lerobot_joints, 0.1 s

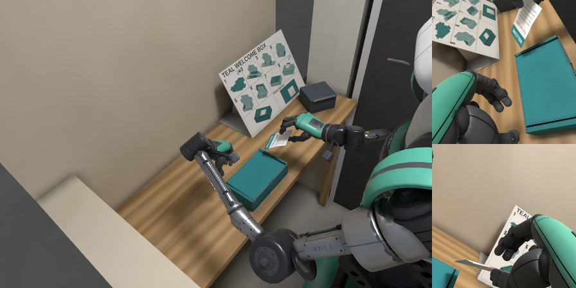R joints -13 34 -36 134 -55 -57 74, 413 -133 163, 68 -3 -73, 72 -10 68, 18, tips 15 29 124, 23 62 126, 7 62 125, -10 40 66, -21 39 60. L joints 46 22 -32 79 69 -85 -52, 527 84 152, 0 0 -100, -14 99 0, 33, tips 15 -23 124, 24 -71 125, 7 -71 125, -10 -40 66, -21 -40 60. Torso joints 330. Base. Camera 108 590 910, 47 -54 -70, -82 -55 -13
{"right_j1.pos": -12.8, "right_j2.pos": 34.4, "right_j3.pos": -35.8, "right_j4.pos": 134.2, "right_j5.pos": -54.5, "right_j6.pos": -56.9, "right_j7.pos": 74.2, "right_grip.pos": 19, "right_thumb_x.pos": 15.3, "right_thumb_y.pos": 28.9, "right_thumb_z.pos": 124.4, "right_index_x.pos": 23.3, "right_index_y.pos": 62.2, "right_index_z.pos": 125.6, "right_middle_x.pos": 6.8, "right_middle_y.pos": 62.5, "right_middle_z.pos": 125.2, "right_ring_x.pos": -10.0, "right_ring_y.pos": 39.9, "right_ring_z.pos": 65.9, "right_little_x.pos": -21.2, "right_little_y.pos": 38.7, "right_little_z.pos": 60.0, "left_j1.pos": 46.2, "left_j2.pos": 21.8, "left_j3.pos": -32.4, "left_j4.pos": 79.2, "left_j5.pos": 68.9, "left_j6.pos": -85.3, "left_j7.pos": -52.0, "left_grip.pos": 35, "left_thumb_x.pos": 15.1, "left_thumb_y.pos": -22.6, "left_thumb_z.pos": 124.3, "left_index_x.pos": 23.7, "left_index_y.pos": -71.0, "left_index_z.pos": 125.4, "left_middle_x.pos": 6.6, "left_middle_y.pos": -70.7, "left_middle_z.pos": 125.3, "left_ring_x.pos": -9.6, "left_ring_y.pos": -40.0, "left_ring_z.pos": 66.2, "left_little_x.pos": -21.0, "left_little_y.pos": -39.5, "left_little_z.pos": 59.5, "t1.pos": 330.5, "forward.pos": 0.0, "left.pos": 0.0, "turn_left.pos": 0.0}

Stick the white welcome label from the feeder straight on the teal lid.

{"right_j1.pos": -8.0, "right_j2.pos": 23.4, "right_j3.pos": -42.6, "right_j4.pos": 127.1, "right_j5.pos": -62.9, "right_j6.pos": -61.8, "right_j7.pos": 74.8, "right_grip.pos": 19, "right_thumb_x.pos": 15.2, "right_thumb_y.pos": 29.0, "right_thumb_z.pos": 124.4, "right_index_x.pos": 23.3, "right_index_y.pos": 62.2, "right_index_z.pos": 125.6, "right_middle_x.pos": 6.8, "right_middle_y.pos": 62.5, "right_middle_z.pos": 125.1, "right_ring_x.pos": -10.0, "right_ring_y.pos": 39.8, "right_ring_z.pos": 65.8, "right_little_x.pos": -20.9, "right_little_y.pos": 38.6, "right_little_z.pos": 60.0, "left_j1.pos": 46.4, "left_j2.pos": 20.3, "left_j3.pos": -33.5, "left_j4.pos": 77.1, "left_j5.pos": 68.7, "left_j6.pos": -84.7, "left_j7.pos": -54.2, "left_grip.pos": 35, "left_thumb_x.pos": 15.3, "left_thumb_y.pos": -22.6, "left_thumb_z.pos": 124.4, "left_index_x.pos": 23.6, "left_index_y.pos": -71.1, "left_index_z.pos": 125.5, "left_middle_x.pos": 6.7, "left_middle_y.pos": -70.4, "left_middle_z.pos": 125.7, "left_ring_x.pos": -9.6, "left_ring_y.pos": -40.0, "left_ring_z.pos": 66.2, "left_little_x.pos": -20.7, "left_little_y.pos": -39.5, "left_little_z.pos": 59.7, "t1.pos": 330.8, "forward.pos": 0.0, "left.pos": 0.1, "turn_left.pos": 0.0}
